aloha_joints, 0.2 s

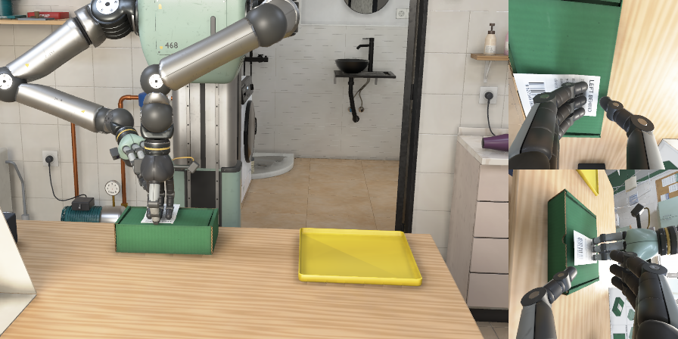R joints 34 56 -109 135 53 -35 39, 394 -75 143, 75 48 -45, 49 4 87, 49, tips 0 -34 145, 23 33 147, 0 33 146, -23 35 147. L joints 91 2 -117 81 -62 3 -8, 523 -21 88, 4 -1 -100, 100 3 4, 19, tips 0 19 145, 23 -17 146, 0 -18 147, -23 -19 147. Torso joints 893. Base. Camera 2025 313 595, -97 -7 -25, -7 100 1
[1.592, 0.038, -2.044, 1.413, -1.088, 0.051, -0.148, 0.15, 0.000, 0.019, 0.145, 0.023, -0.017, 0.146, 0.000, -0.018, 0.147, -0.023, -0.019, 0.147, 0.590, 0.974, -1.904, 2.362, 0.928, -0.604, 0.676, 0.39, 0.000, -0.034, 0.145, 0.023, 0.033, 0.147, 0.000, 0.033, 0.146, -0.023, 0.035, 0.147, 0.893, 0.000, 0.000, 0.000]

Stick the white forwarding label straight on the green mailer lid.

[1.569, 0.041, -2.058, 1.411, -1.062, 0.026, -0.151, 0.20, 0.000, 0.019, 0.145, 0.023, -0.032, 0.150, 0.000, -0.023, 0.150, -0.023, -0.021, 0.148, 0.789, 1.176, -1.905, 2.405, 0.546, -0.568, 0.907, 0.40, 0.000, -0.034, 0.145, 0.023, 0.034, 0.146, 0.000, 0.033, 0.147, -0.023, 0.033, 0.147, 0.892, 0.000, 0.000, 0.000]
